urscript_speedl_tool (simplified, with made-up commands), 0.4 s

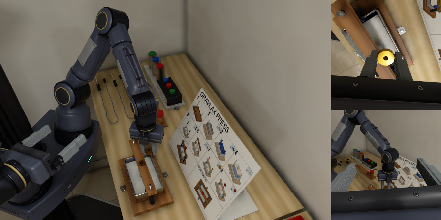R -263 496 477, 49 7 87, 86 -19 -47, 110. L -97 832 711, -1 100 0, 97 1 -25, 29. Base. Camera 993, -3 67 74, 100 5 0

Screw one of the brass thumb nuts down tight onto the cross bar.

right: speedl(in_tool([0.000, 0.000, -0.001, 0.00, 0.00, 0.00]), a=5)
right: rq_move(0)
left: speedl(in_tool([-0.200, 0.059, -0.027, 0.00, 0.00, -0.10]), a=5)
left: rq_move(255)
set_base([0.000, 0.000, 0.000])
